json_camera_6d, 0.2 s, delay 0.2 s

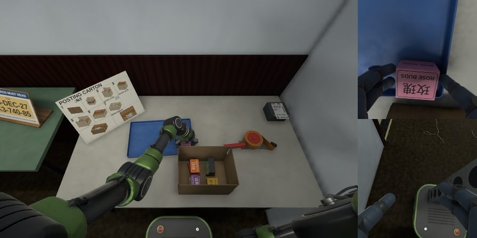R 285 599 611, -2 94 33, -97 6 -23, 67, tips 0 -43 145, 12 41 146, -12 41 147. L 43 154 1016, 0 57 82, 100 -1 0, 67, tips 0 42 145, 12 -41 146, -12 -42 146. Base. Head 0 55. Camera 959, 0 -57 -82
{"right": {"position": [0.285, 0.599, 0.611], "rotation": [0.237, 0.324, -0.916, -0.971, 0.065, -0.229], "gripper": 0.067, "thumb": [0.000, -0.043, 0.145], "index": [0.012, 0.041, 0.146], "middle": [-0.012, 0.041, 0.147]}, "left": {"position": [0.043, 0.154, 1.016], "rotation": [-0.012, -0.822, 0.570, 1.000, -0.012, 0.004], "gripper": 0.067, "thumb": [0.000, 0.042, 0.145], "index": [0.012, -0.041, 0.146], "middle": [-0.012, -0.042, 0.146]}, "base": [0.000, 0.000, 0.000], "head": [0.001, 0.960]}

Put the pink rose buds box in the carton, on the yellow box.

{"right": {"position": [0.285, 0.599, 0.611], "rotation": [0.237, 0.324, -0.916, -0.971, 0.064, -0.229], "gripper": 0.068, "thumb": [0.000, -0.043, 0.145], "index": [0.012, 0.042, 0.146], "middle": [-0.012, 0.042, 0.147]}, "left": {"position": [0.043, 0.155, 1.017], "rotation": [-0.012, -0.824, 0.567, 1.000, -0.012, 0.004], "gripper": 0.054, "thumb": [0.000, 0.036, 0.145], "index": [0.012, -0.033, 0.146], "middle": [-0.012, -0.034, 0.146]}, "base": [0.000, 0.000, 0.000], "head": [0.003, 0.960]}
